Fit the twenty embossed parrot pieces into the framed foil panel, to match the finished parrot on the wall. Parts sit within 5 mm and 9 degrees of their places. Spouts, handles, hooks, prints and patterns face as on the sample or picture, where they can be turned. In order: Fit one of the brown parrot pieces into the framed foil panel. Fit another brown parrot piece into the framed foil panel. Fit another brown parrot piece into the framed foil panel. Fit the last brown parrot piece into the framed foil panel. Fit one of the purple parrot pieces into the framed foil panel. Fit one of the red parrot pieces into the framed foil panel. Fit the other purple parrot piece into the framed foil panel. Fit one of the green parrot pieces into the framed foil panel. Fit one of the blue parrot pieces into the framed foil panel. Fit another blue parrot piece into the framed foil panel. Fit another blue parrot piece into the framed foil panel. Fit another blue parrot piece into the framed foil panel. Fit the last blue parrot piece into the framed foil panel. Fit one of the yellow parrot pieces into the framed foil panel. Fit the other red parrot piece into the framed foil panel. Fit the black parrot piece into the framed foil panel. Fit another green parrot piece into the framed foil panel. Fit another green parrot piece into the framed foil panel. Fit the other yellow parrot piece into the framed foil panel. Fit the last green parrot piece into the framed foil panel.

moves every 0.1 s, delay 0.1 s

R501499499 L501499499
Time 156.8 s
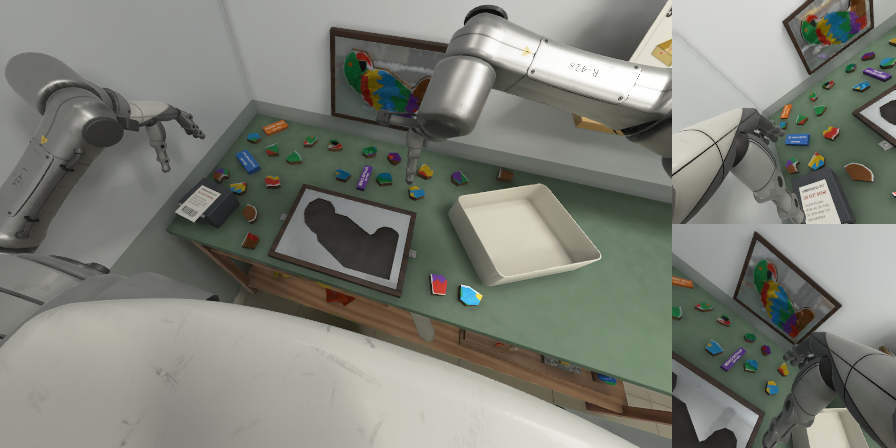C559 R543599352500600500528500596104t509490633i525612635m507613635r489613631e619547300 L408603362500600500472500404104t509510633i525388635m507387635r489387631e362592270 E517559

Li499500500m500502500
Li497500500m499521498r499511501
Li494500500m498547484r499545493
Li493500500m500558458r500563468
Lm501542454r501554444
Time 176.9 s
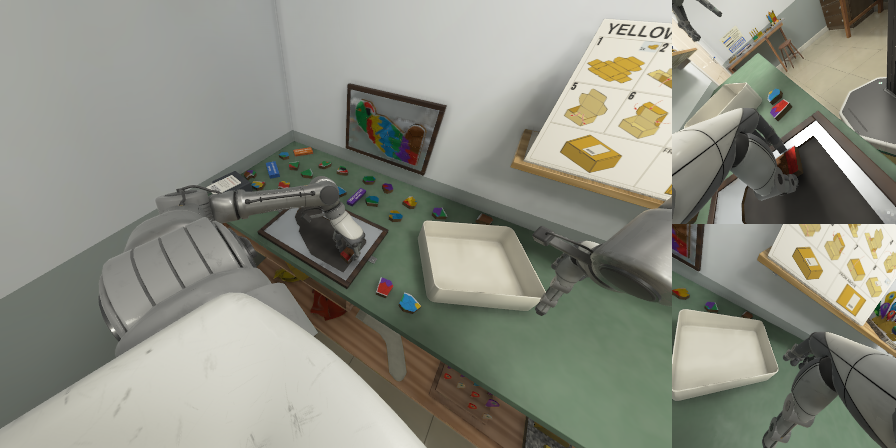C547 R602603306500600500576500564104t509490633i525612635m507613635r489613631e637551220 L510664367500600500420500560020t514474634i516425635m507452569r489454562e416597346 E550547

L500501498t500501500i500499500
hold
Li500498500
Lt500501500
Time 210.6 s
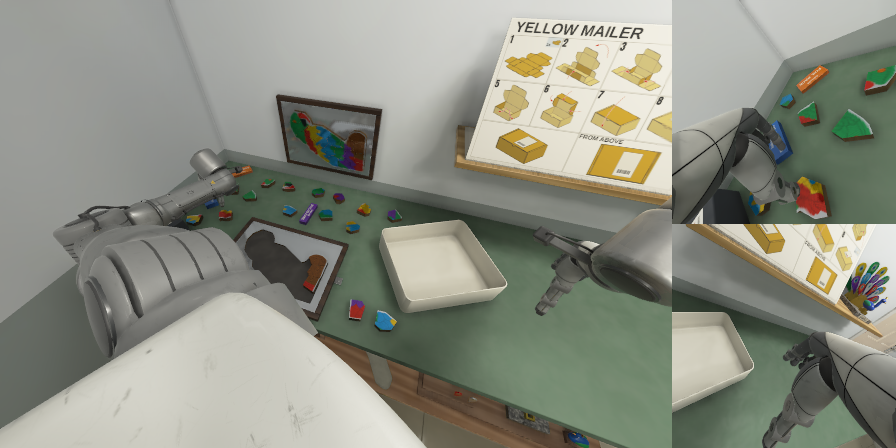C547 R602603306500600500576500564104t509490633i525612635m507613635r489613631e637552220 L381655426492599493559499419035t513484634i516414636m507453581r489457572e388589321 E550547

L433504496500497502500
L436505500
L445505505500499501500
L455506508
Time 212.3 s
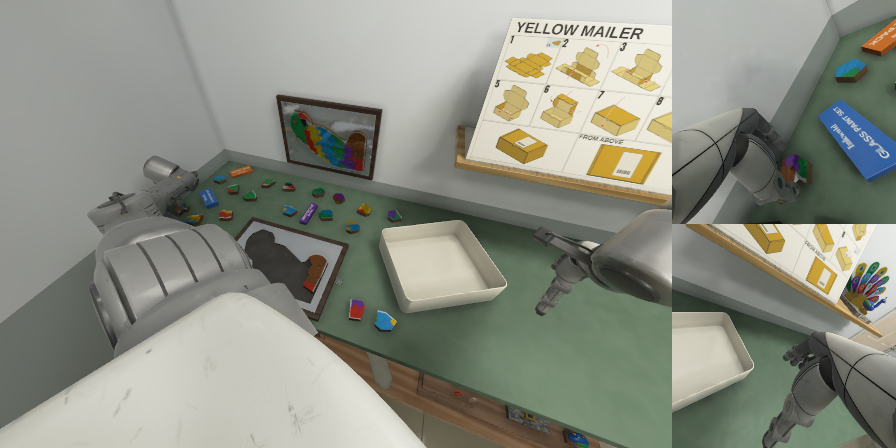C547 R602603306500600500576500564104t509490633i525612635m507613635r489613631e637552220 L345663429490599492562500422035t513484634i516414636m507453581r489457572e397589333 E550547

L500506499t501492500i500509500
Lt502490500i500510500
L501499498t502491500i500506500
Lt500501500i500502500
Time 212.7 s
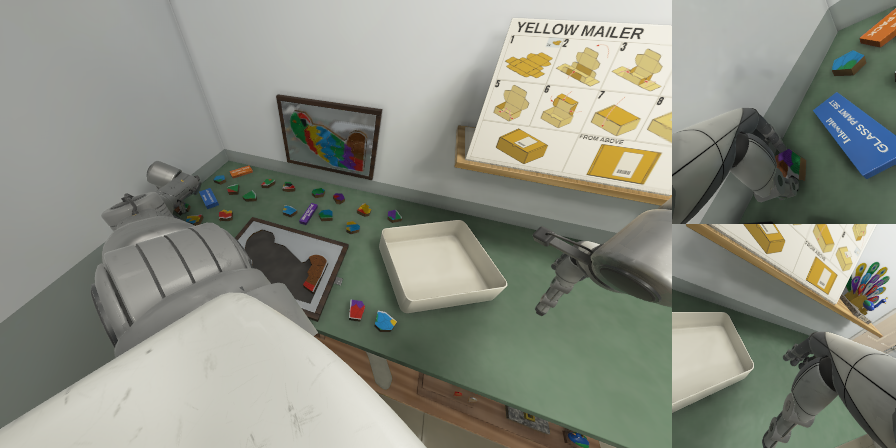C547 R602603306500600500576500564104t509490633i525612635m507613635r489613631e637552220 L345667429491599492562500422023t514477635i516422636m507453581r489457572e400591335 E550547

Lt500498499i501507499m500500498r500500498
Lt500494498i501510498m500500496r500500497
Lt501492498r500500497
L500497498t501490498i501509498m500500497r500500497
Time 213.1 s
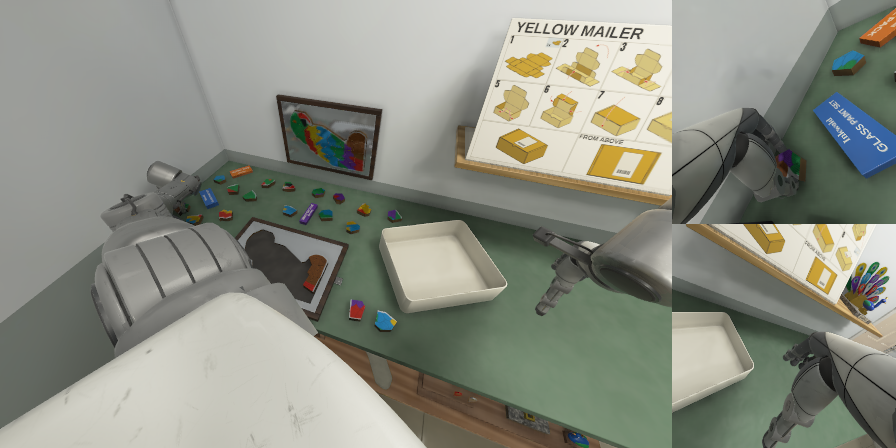C547 R602603306500600500576500564104t509490633i525612635m507613635r489613631e637552220 L345667429490599492562500422023t514478634i517424636m507453579r489457570e400592335 E550547

L500492498t501490498m500500497r500500497
L501487498t501490498m500500497r500500497
L504483496501503500500t500491499m500500497r500500497
L508482493500507500500t500491499m500500497r500499497
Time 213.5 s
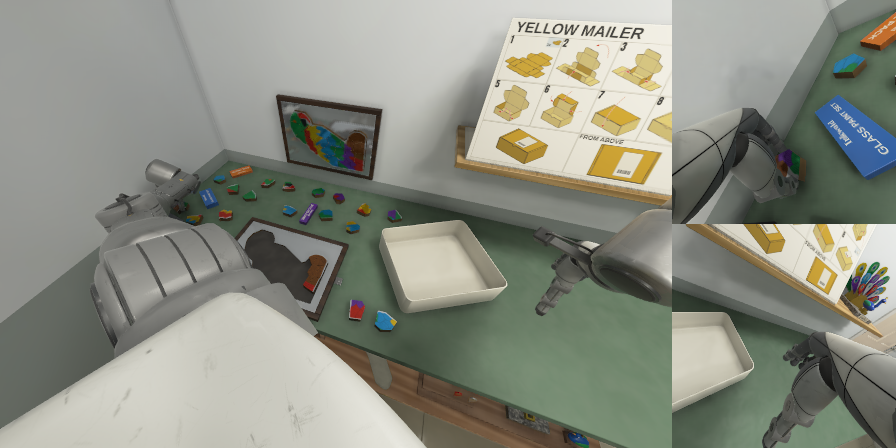C547 R602603306500600500576500564104t509490633i525612635m507613635r489613631e637552220 L345665429490599492562500422022t514477634i517424636m507453575r489457566e398590333 E550547

L516482488500513500500
L524483485500520500500t501491498m500500497r500499497
L533486479500528499500
L541488475500534499500e470472464
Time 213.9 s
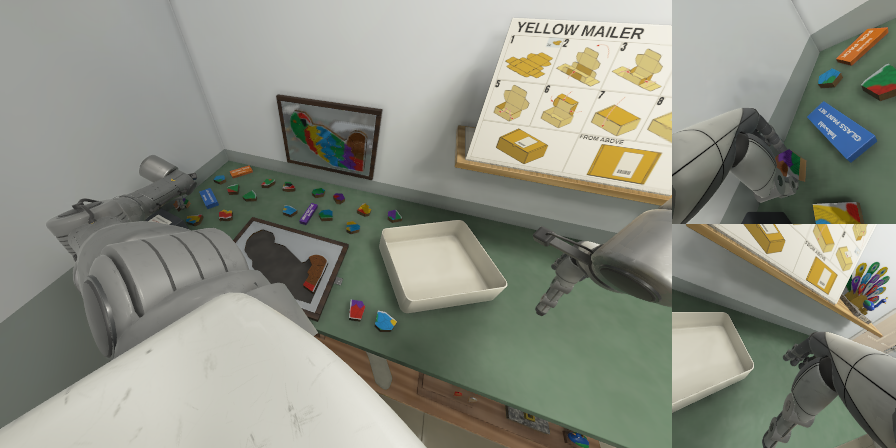C547 R602603306500600500576500564104t509490633i525612635m507613635r489613631e637552220 L353657424488599495542501409022t514477634i517424636m507453571r489455562e384583317 E550547

L546490471500538499500t501491499m500499498r500499499e473466468
L548491471500540499500
L549494470499541498500e486468482
L549496470499540498500e491484484
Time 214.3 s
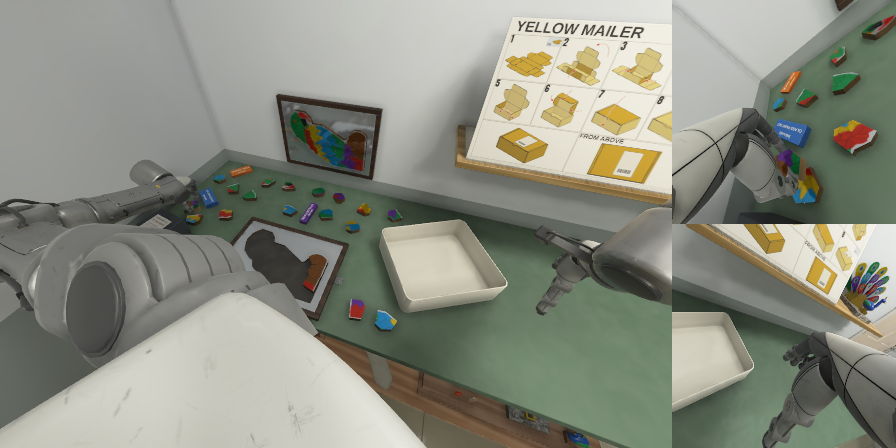C547 R602603306500600500576500564104t509490633i525612635m507613635r489613631e637551220 L372653414486599502489500401023t514477634i517424636m507452569r489454561e374569305 E550547

L549497471499541499500e496506482
L549497471499541499500e501527481
L550497471500542498500e503527487
L550498470499542498500e504518497
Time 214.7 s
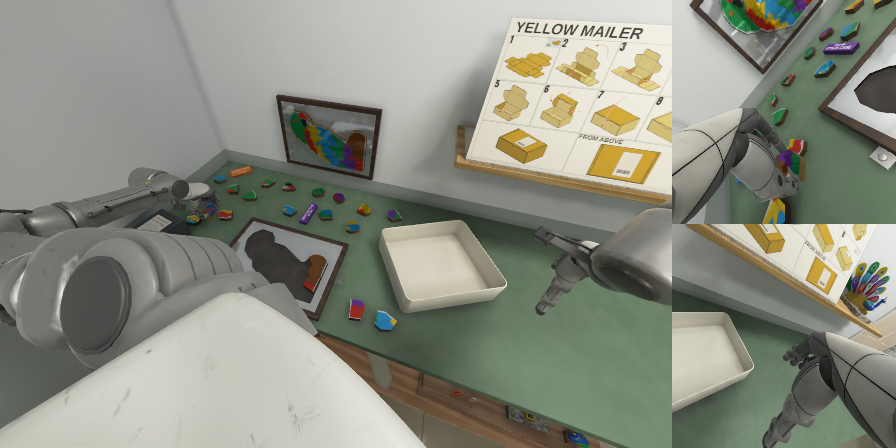C547 R602603306500600500576500564104t509490633i525612635m507613635r489613631e637552220 L389652404488599507442499419023t514477634i517424636m507452568r489454561e373573298 E550547

L550499472499542499500e504509505
L549500472499541499500e505506511
L548500472499541499500e506505516
L549500472499541499500e507503520
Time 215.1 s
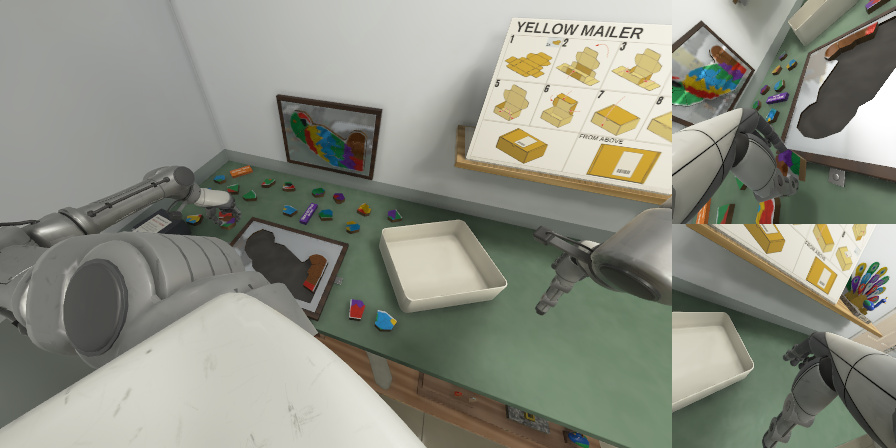C547 R602603306500600500576500564104t509490633i525612635m507613635r489613631e637552220 L413652391496599512404499473023t514477634i517424636m507452568r489454561e375578299 E550547

L549500472499541499500
L549501471499542499500
L548501472499542499500
L549502472499541500500
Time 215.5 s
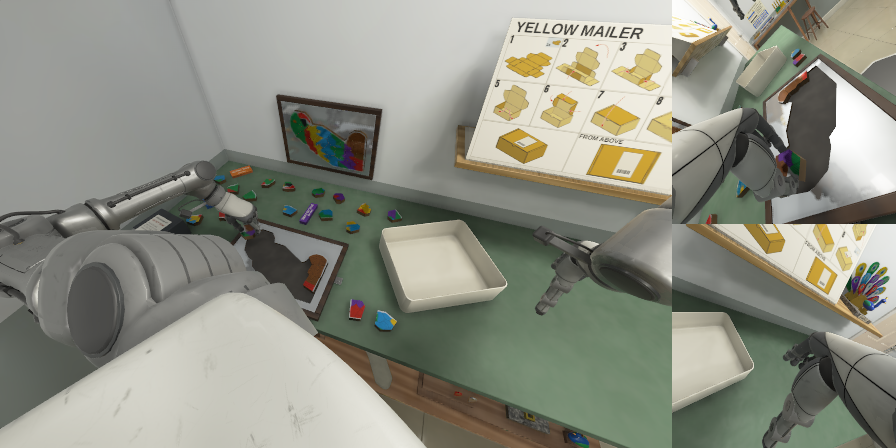C547 R602603306500600500576500564104t509490633i525612635m507613635r489613631e637552221 L433653379503599513405499531023t514477634i517424636m507452568r489454561e378579309 E550547

L549502473499541500500e518500538
L549503472499541500500e521500541
L547504473499540499500
L545504474499539499500
